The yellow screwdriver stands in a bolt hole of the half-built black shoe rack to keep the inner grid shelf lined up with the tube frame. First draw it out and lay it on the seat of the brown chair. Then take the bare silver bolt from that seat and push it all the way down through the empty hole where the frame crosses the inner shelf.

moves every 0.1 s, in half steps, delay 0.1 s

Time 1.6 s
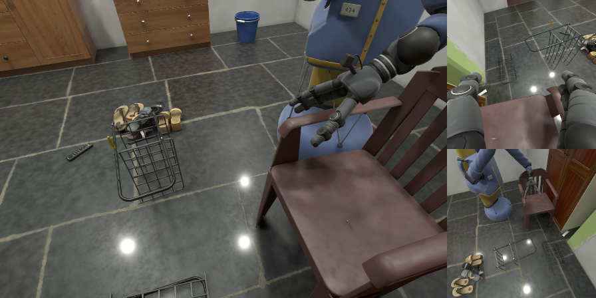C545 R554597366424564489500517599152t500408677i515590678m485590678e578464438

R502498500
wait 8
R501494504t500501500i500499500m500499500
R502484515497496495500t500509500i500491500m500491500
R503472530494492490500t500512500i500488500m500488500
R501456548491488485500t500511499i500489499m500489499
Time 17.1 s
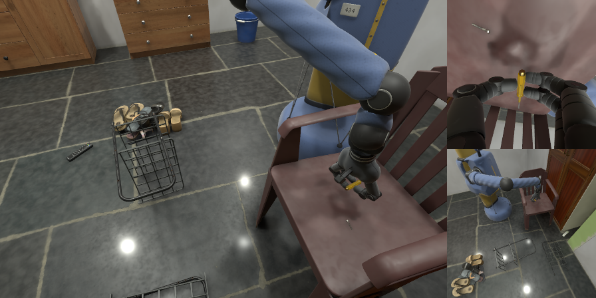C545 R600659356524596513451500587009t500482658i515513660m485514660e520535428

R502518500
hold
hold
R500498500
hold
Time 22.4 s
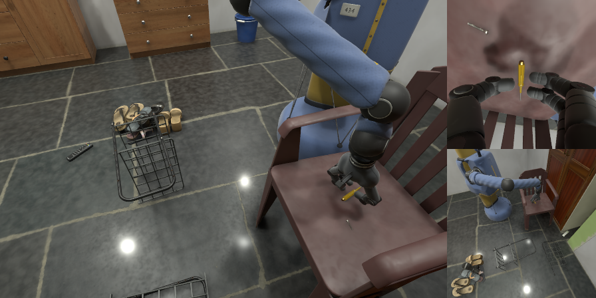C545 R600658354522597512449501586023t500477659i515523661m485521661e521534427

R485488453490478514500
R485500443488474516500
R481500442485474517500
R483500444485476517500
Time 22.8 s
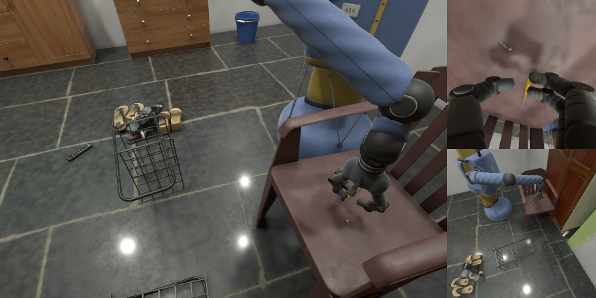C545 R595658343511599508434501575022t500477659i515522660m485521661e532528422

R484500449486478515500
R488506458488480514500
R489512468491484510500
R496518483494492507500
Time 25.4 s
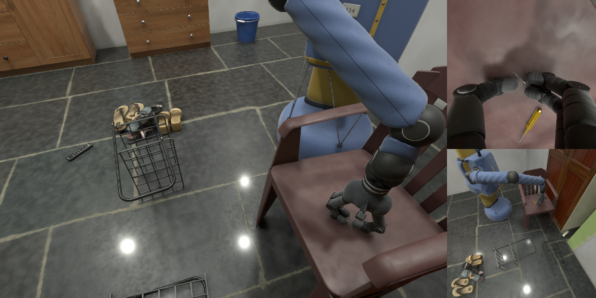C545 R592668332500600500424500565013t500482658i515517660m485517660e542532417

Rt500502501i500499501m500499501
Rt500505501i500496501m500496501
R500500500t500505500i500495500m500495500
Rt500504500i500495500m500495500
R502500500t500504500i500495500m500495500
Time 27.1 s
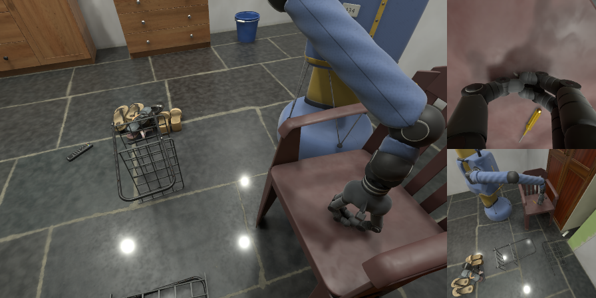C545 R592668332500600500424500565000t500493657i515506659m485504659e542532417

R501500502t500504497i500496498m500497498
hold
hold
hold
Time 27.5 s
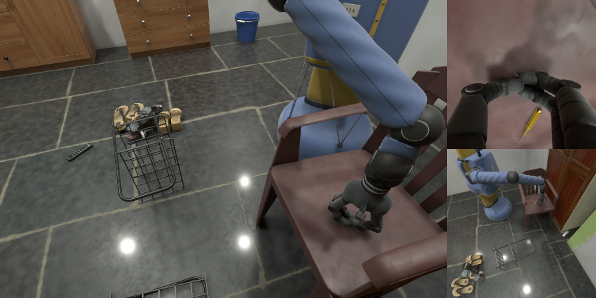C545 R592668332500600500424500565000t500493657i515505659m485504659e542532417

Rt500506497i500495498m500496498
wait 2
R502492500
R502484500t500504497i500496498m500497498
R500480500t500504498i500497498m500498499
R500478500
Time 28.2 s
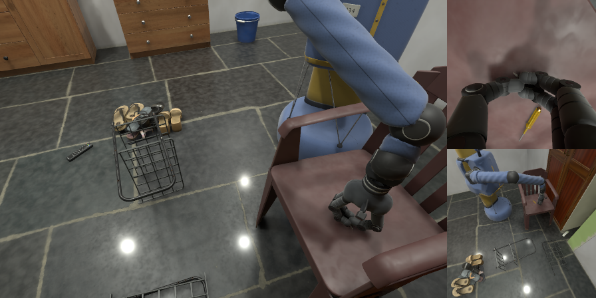C545 R592666332500600500424500565000t500493657i515505659m485504659e542530417

R502478500
R502480500
R502486500
hold
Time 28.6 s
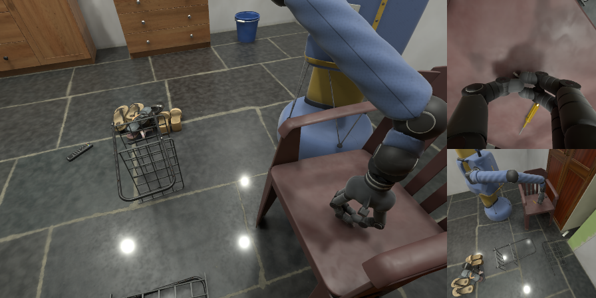C545 R592662332500600500424500565000t500493658i515505659m485505659e542528418

hold
hold
R496486501499504498500
R488476499498508493500
R476474498497516487500
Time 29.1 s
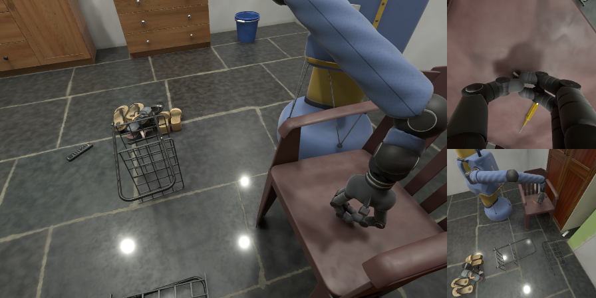C545 R591661332501600499425501566000t500493658i515505659m485505659e539527419

R466482498496524483500
R454484495494532476500
R446482493490538473500
R437482495491542471500
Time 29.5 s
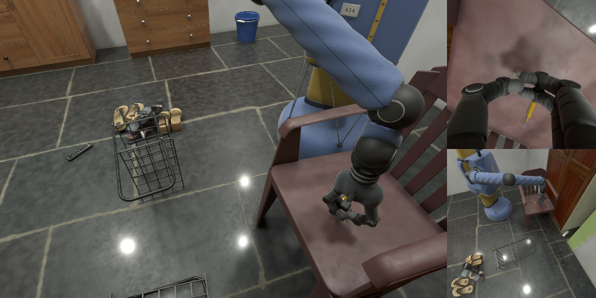C545 R584657331514599494440514579000t500493658i515506659m485505659e520532428

R433482496491546471500
R431482495492548473500
R429484497492548475500
R429486497493550478500
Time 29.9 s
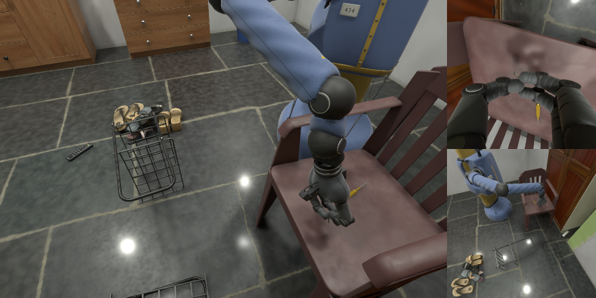C545 R570653329529594480473528592000t500493658i515506659m485505659e499541444

R422490499492552482500
R423496502494552484500e433538570
R421498503494552484500
R420502505495552486500
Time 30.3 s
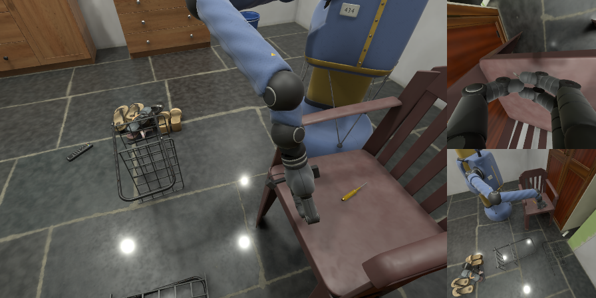C545 R553652329530588465513533594000t500493658i515506659m485505659e484548459

R416504506495552488500
R416506508495552488500
R413508509492552490500
R414510514492552490500e465534557
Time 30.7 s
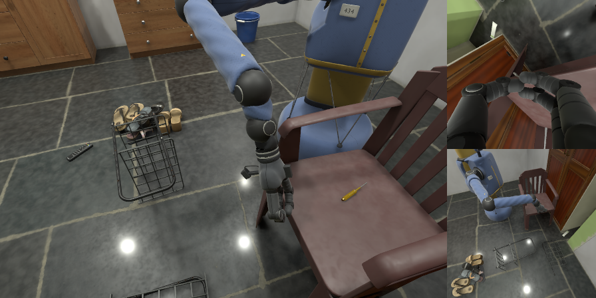C545 R535653330522584451549533580000t500493658i515506659m485505659e475556472

R411512517492554490500e467532560
R409512519490552489500e469532560
R408516522488552489500
R407510526486552488500
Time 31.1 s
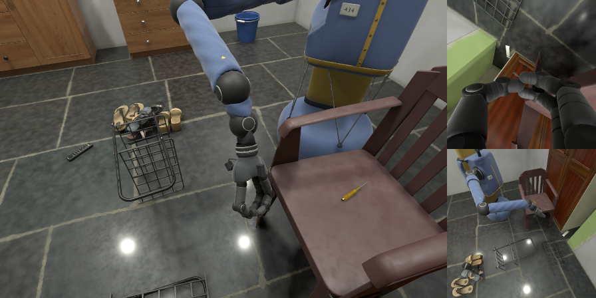C545 R515656333508580440578532554000t500493658i515506659m485505659e468562485

R408510531486552488500
R405508532484550488500e475534568
R407508535483550487500e477530566
R407506541481550487500e478532571
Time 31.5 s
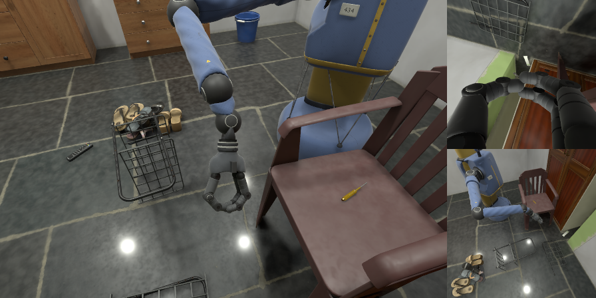C545 R495659340491573433595527518000t500493658i515506659m485505659e463569499

R409502543481548487500e480532571
R407500549479548486500e485534570
R409498552476548488500e488530567
R410496556476548488500e487524569
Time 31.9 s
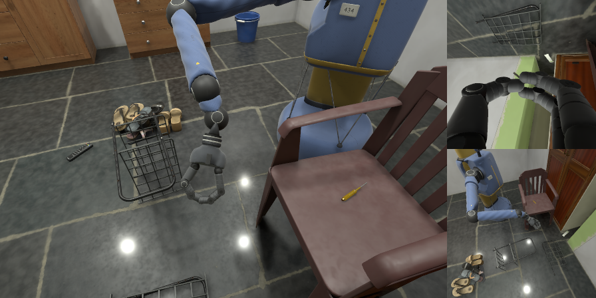C545 R475659349474565429597517480000t500493658i515506659m485505659e459574514

R414492557474548487500e490524566
R413490559472546487500e492522564
R415494561474546489500e493522562
R414490565472546489500e496520557
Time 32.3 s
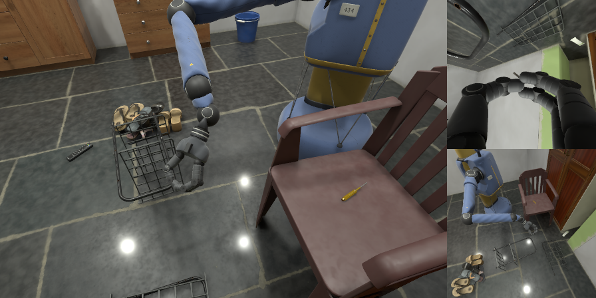C545 R456658361456556430585501447000t500493658i515506659m485505659e457578528

R415490568471546491500e497518553
R415490570471546491500e499516547
R415490568471546491500e500516541
R415490570471546491500e501516539
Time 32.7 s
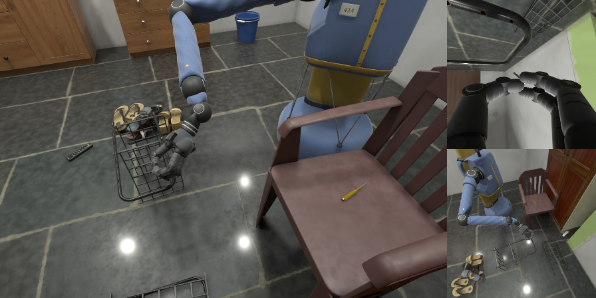C545 R437657376438547438562481424000t500493658i515506659m485505659e457581539

R417490570471546493500e502516533
R414490571469544492500e502514532
R414492571468544494500e503516530
R414492573468544496500e503516521
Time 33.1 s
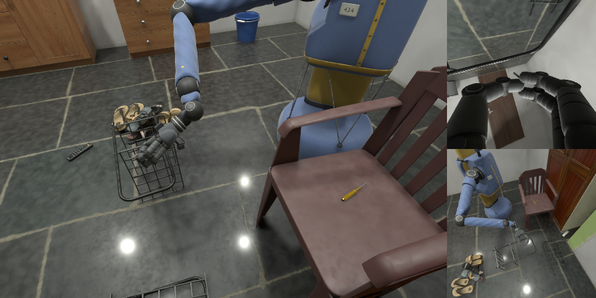C545 R418655391422540451534460415000t500493658i515506659m485505659e457583546

R414492573468546496500t500503498e503514513
R414490573467546498500
R414490571467544502500
R417492568468540502500
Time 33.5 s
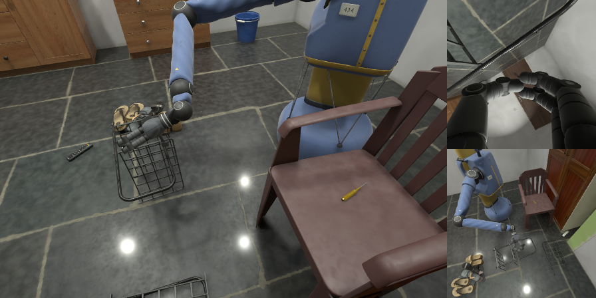C545 R399654408410533470505439421000t500493658i515506659m485505659e458586550

R427496560472536503500
R445510546479530503500
R464524530484520504500
R482532514493510502500
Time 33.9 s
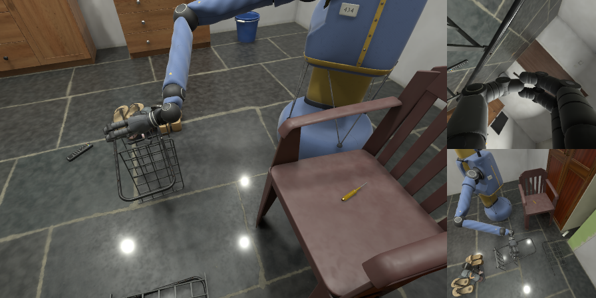C545 R385655420405527486488426434000t500493658i515506659m485505659e459589549

R495528505
R502516500
hold
hold
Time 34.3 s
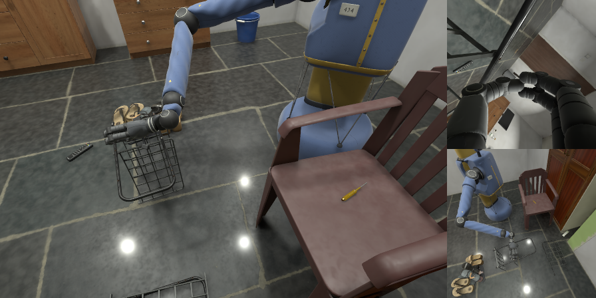C545 R383661421404526488487425436000t500493658i515506659m485505659e459591548

hold
hold
R502494499
hold
R502494499
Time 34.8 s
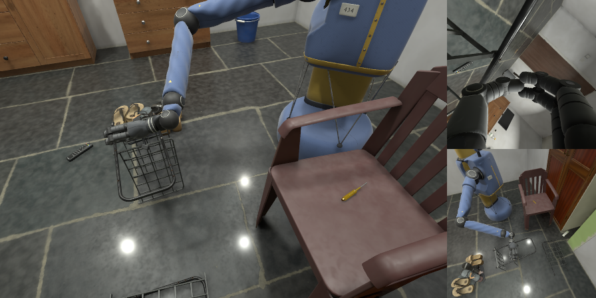C545 R383660421404526488487425436000t500493658i515506659m485505659e459591548

hold
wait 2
R502506500
R500518502
R500526502
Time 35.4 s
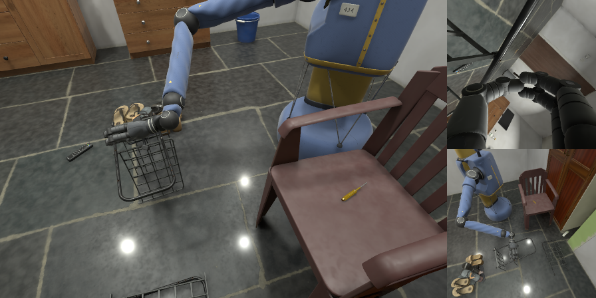C545 R383662421404527488487425436000t500493658i515506659m485505659e459591547

R500526500e502510484
R500520500
R500510502
R501504502
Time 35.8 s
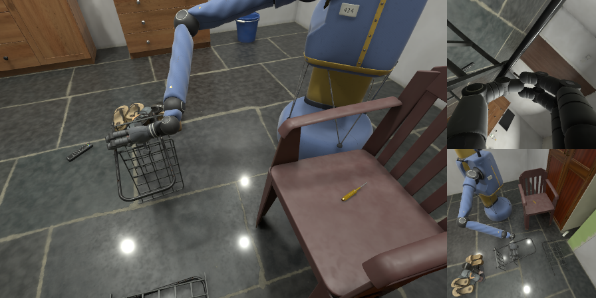C545 R383667421404526488487425436000t500493658i515506659m485505659e459592545

hold
hold
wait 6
R502498500
R504500501
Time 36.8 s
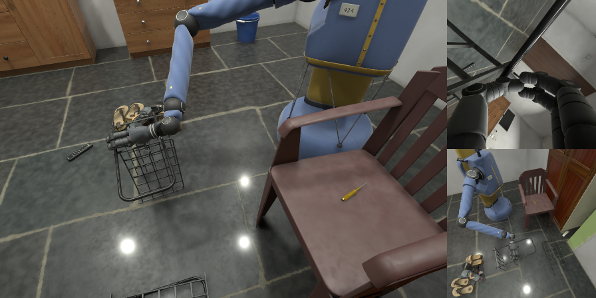C545 R383668421404526488487425436000t500493658i515506659m485505659e460592545

R504500501
R502498500
R500498500
hold
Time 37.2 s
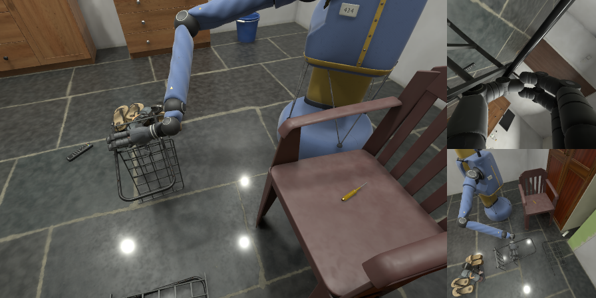C545 R383669421404526488487425436000t500493658i515506659m485505659e460593545

R498496501
R498496501
R498496501
Rt500506496i500494497m500495497
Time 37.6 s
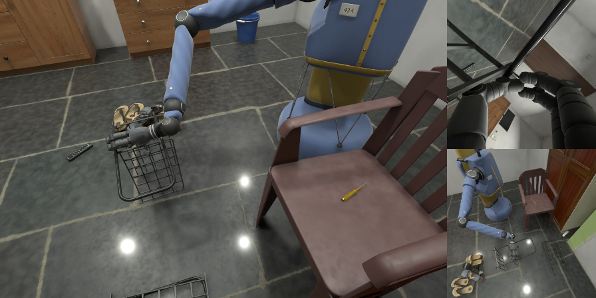C545 R383669421404527488487425436000t500493658i515505659m485505659e460593545

R500498500t500504497i500496498m500497498
R502498500t500502499i500498499m500499499
Rt500501500i500498500m500499500
R504500501t500501500i500499500m500500501
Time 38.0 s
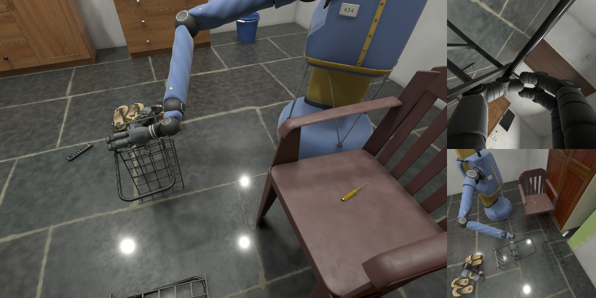C545 R383669421404527488487425436000t500493658i515505659m485505659e460593545

Rt500501499i500498499m500499499
hold
Rt500500499i500499500m500500499
Rt500501500m500499500
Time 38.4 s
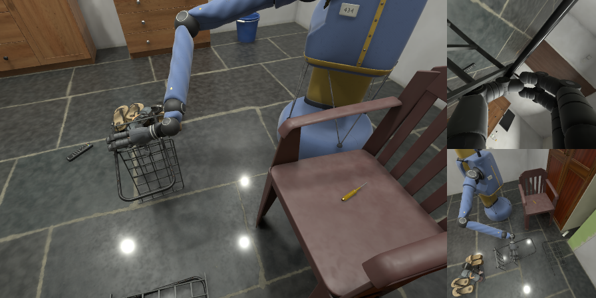C545 R383669421404527488487425436000t500493658i515506659m485506659e460593544

Rt500502499i500497499m500498499
Ri500498499
Rm500498499
R500494500
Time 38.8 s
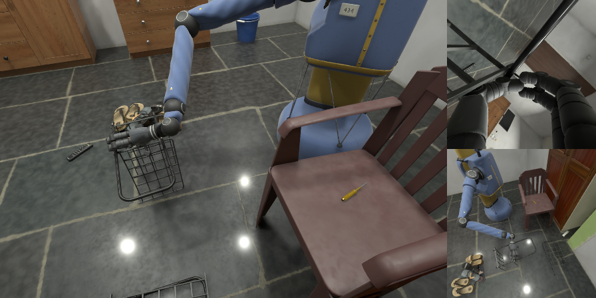C545 R383669421404527488487425436000t500493658i515506660m485505659e460593544

R500490500t500501500i500499500m500499500
hold
R500492502t500501499
R500496502t500502499i500498499m500498499
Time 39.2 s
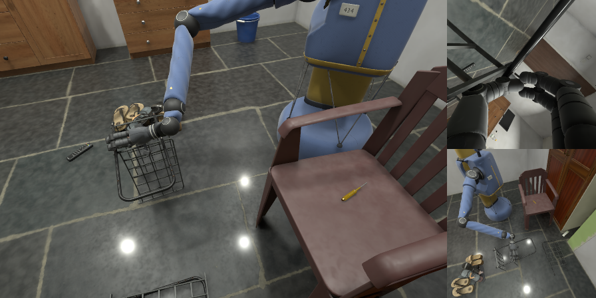C545 R383669421404527488487425436000t500493658i515506660m485506660e460593545

hold
Rt500500499i500500499m500500499
hold
Rt500502499i500497499m500498499
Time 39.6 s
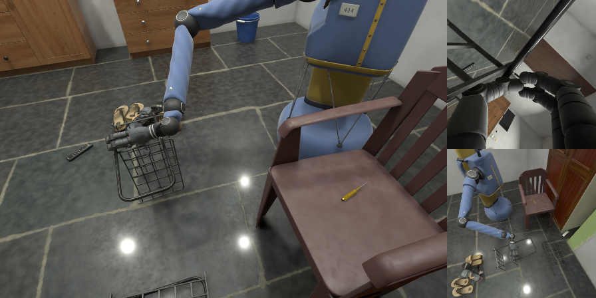C545 R382669421404526488487425436000t500492658i515506659m485506659e460593545

hold
hold
Rt500501500i500500499m500499500
Rm500501500
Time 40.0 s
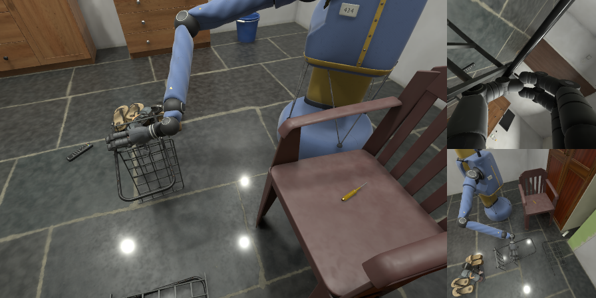C545 R382669421404526488487425436000t500493658i515505660m485505660e460593545

R500496500m500500499
Rt500502499i500497499m500498499
R500498502i500497499
R500498502
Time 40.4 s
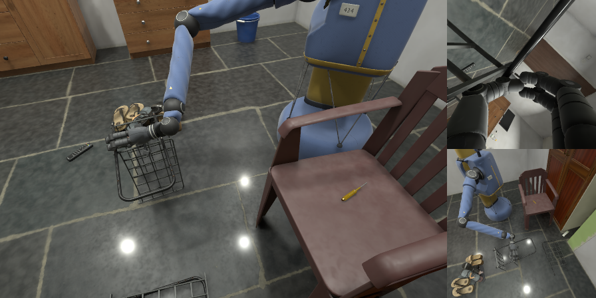C545 R382669421404527488487425436000t500493658i515505660m485506660e460593545

R500498500t500500499i500500499m500499500
R500500500
hold
R502500500t500502499i500497499m500498499
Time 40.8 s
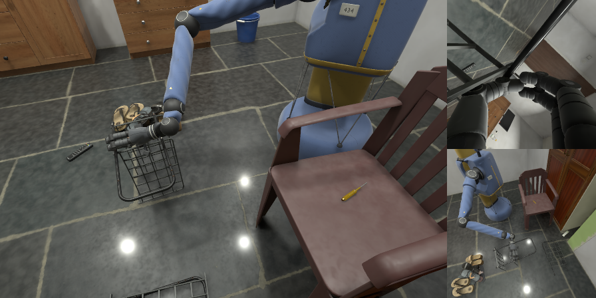C545 R382669422404527488487425435000t500493658i515506659m485505660e460593545

hold
hold
hold
R502494499502502500500
R502492499506504501500i500498499
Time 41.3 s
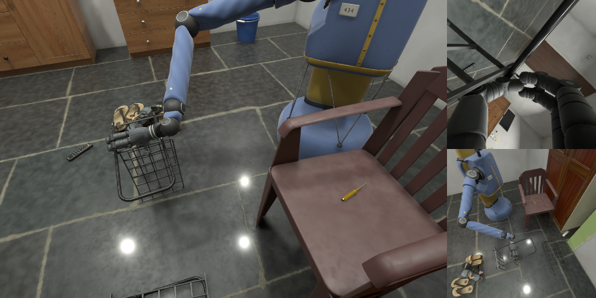C545 R382670422404527488487425435000t500493658i515505659m485505660e460593544

R505492497510506502500
R507494496510506502500
R507496498508506502500
R504496499506504501500
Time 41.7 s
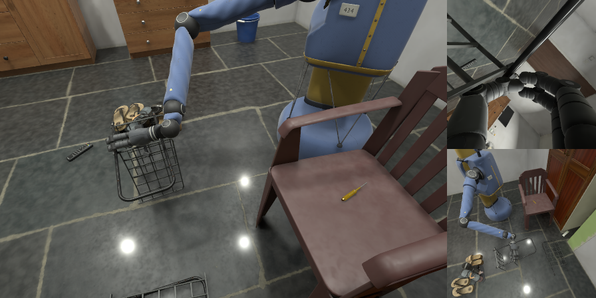C545 R383669421404526494485429431000t500493658i515505660m485505660e460594541

hold
R502496499
R500496500500502500500
hold
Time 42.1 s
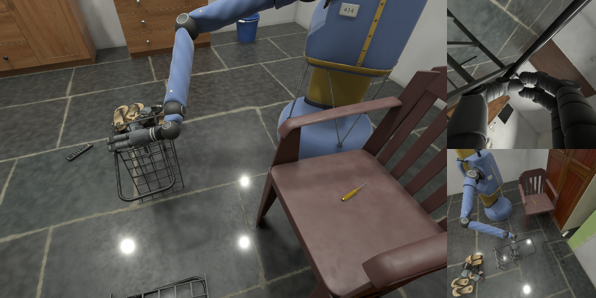C545 R383669421404526496484430430000t500493658i515505660m485505660e460595540

R502496500500500500500
hold
hold
R504496499
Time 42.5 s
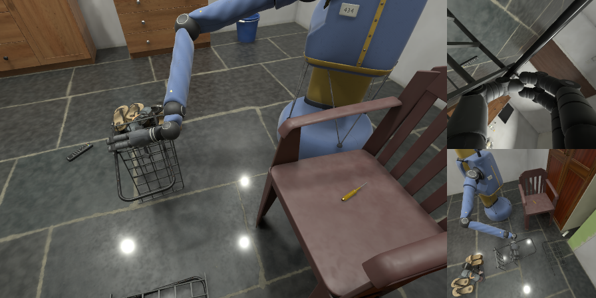C545 R383669421404526496484430430000t500493658i515505660m485505660e460595540

hold
R504496501
hold
R502498500
hold
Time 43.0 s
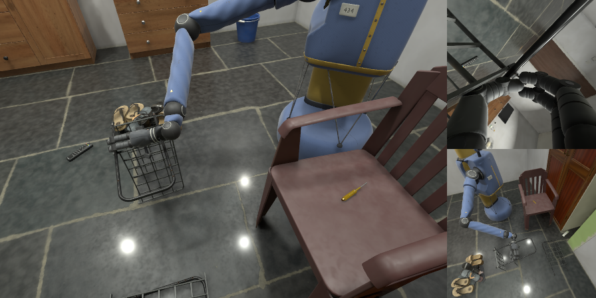C545 R384669421404526496484430430000t500493658i515505660m485505660e460595540

hold
Rt500501500i500501500m500500499
hold
Ri500499500
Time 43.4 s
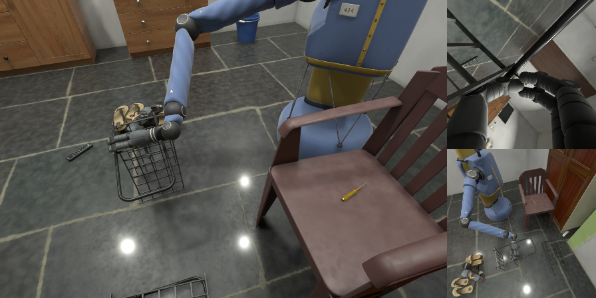C545 R384670421404526496484430430000t500493658i515506660m485506660e460595540

Rt500501499
Rt500502499i500498499m500498499
hold
hold
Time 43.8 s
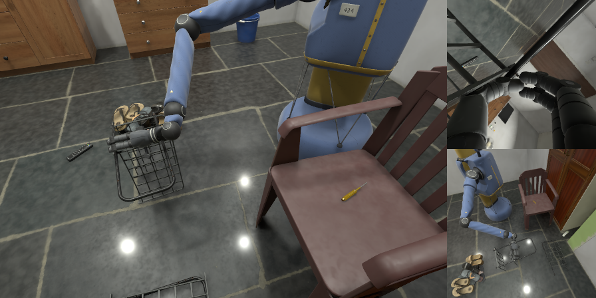C545 R384670421404526496484430430000t500493658i515506660m485506659e460595540

R500496502
hold
Rt500502498i500498499m500498499
R500496500t500503498
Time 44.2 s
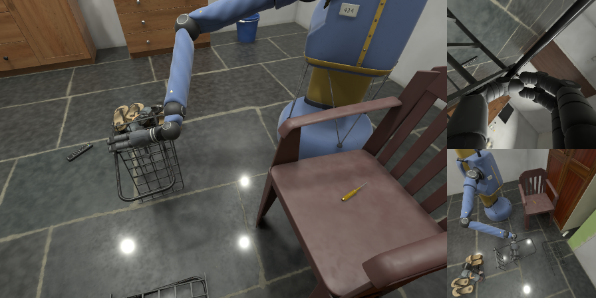C545 R384670421404526496484430430000t500493658i515506660m485506659e460595540

hold
Ri500497499m500497499
R502498500
hold
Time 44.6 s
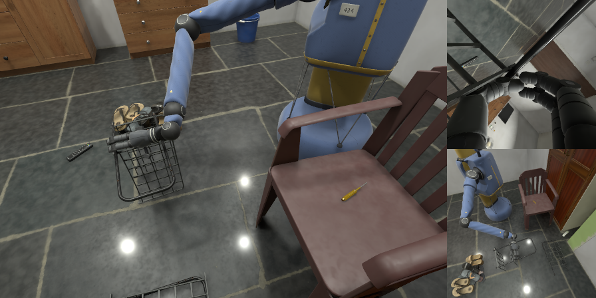C545 R383670421404526496484430430000t500493658i515506660m485505659e461595540

R502498500m500498499
Ri500498499
Rt500502498
hold
hold
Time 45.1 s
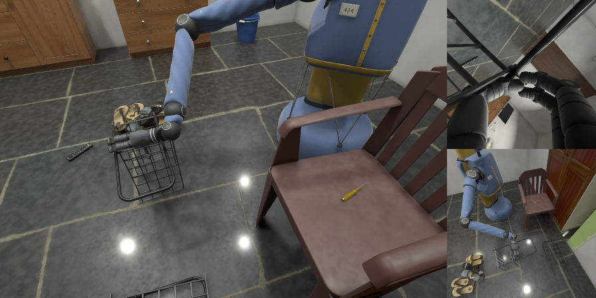C545 R383670421404526496484430430000t500493658i515505660m485505659e461595540

R502496500t500503498
R504498501t500504498
R506498501
R506498501t500503498
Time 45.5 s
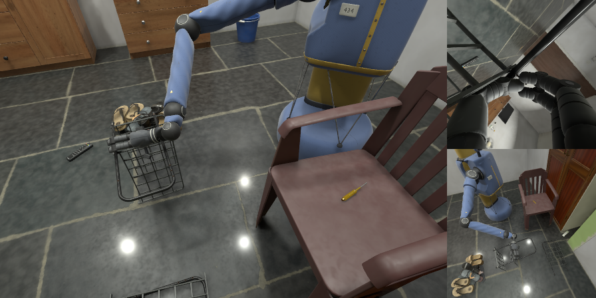C545 R384671421404526496484430430000t500493658i515505660m485505659e461595540

R506500501
Rt500507495i500493496m500494496
Rt500505496i500494497m500495497
R504498501t500506496
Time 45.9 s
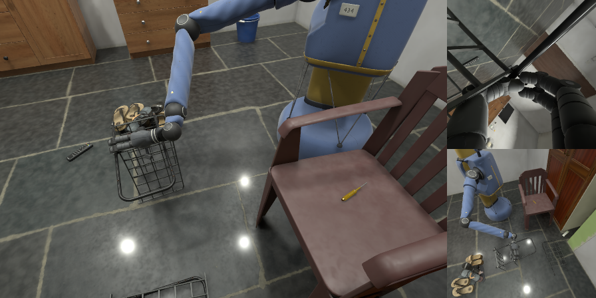C545 R384671421404526496484430430000t500494658i515506660m485504659e461595540

Rm500495498
R502496500
Rt500507495i500492496m500494497
hold
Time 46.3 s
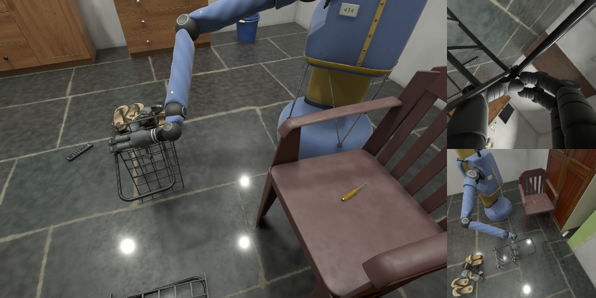C545 R384671421404526496484430430000t500494658i515506660m485504659e461595540

hold
R502496500t500509494i500491495m500493496
hold
Rt500507495i500493496m500495497
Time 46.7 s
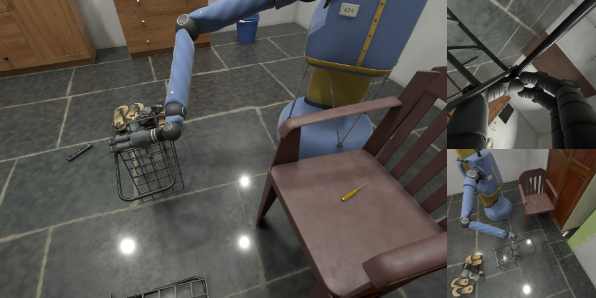C545 R384671421404526496484430430000t500494658i515506660m485503659e461595540

Rt500503499i500497499m500498499
R502494500t500499500i500501500m500501500
Rt500498500i500502500m500502500
Rt500496500i500504500m500503500
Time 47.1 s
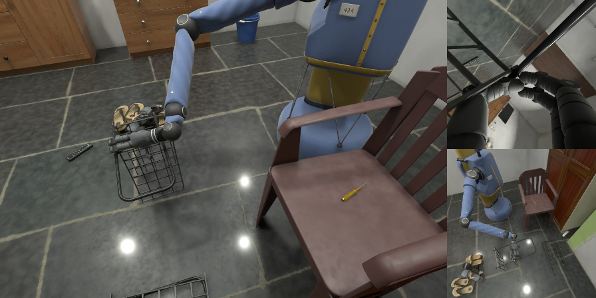C545 R384671421404526496484430430000t500493658i515506660m485505660e461595540

Rt500495500i500505500m500505500
Rt500491501i500509500m500510500
Rt500493500
hold
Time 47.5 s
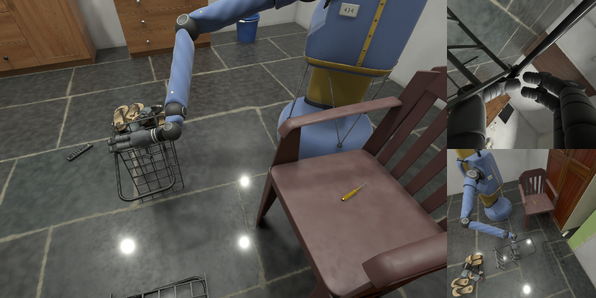C545 R384671421404526496484430430006t500485658i515514660m485513659e461595540

Rt500497500m500503501
hold
R500494500
R500492500
R500488500t500499501
R502488500
